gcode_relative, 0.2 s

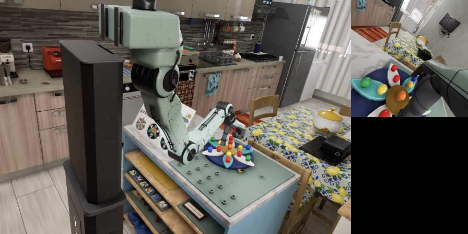R 720 170 114, 5 0 -100, 100 -2 5, 83, tips 20 -13 147, 20 125 149, 8 53 89, -14 48 80. Base. Camera -307 -632 812, 55 72 -43, 82 -56 11

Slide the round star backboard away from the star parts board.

G91 G1 X-4.1 Y-14.1 Z-0.1 A2.5 B0.0 C-1.5 S68.1
M100 (thumb) -0.2 11.5 0.4
M100 (index) -0.9 -11.0 0.7
